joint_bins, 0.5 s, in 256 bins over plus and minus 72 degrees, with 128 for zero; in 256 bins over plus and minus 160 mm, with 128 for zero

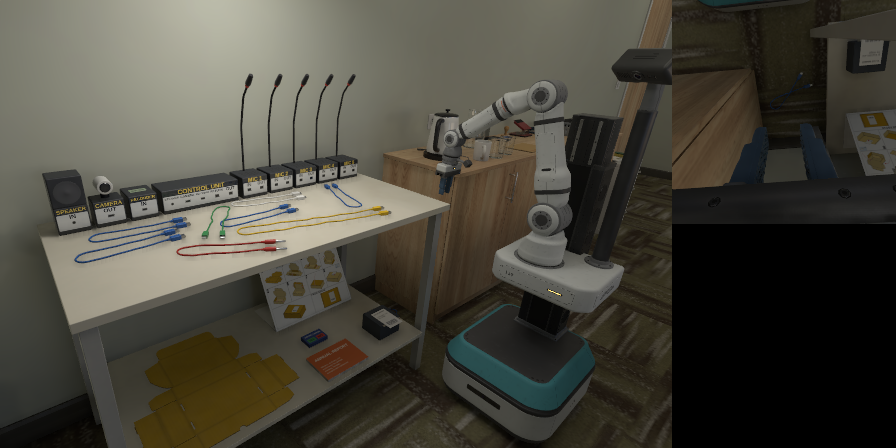R joints 90 9 118 0 50 0, 58 -432 796, 0 -6 -100, 100 -1 0, 30. Torso joints 249. Base. Camera 1458 497 1301, -60 -70 -38, -77 64 3

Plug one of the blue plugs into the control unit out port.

128 128 128 128 128 128 69 92 128 128 128
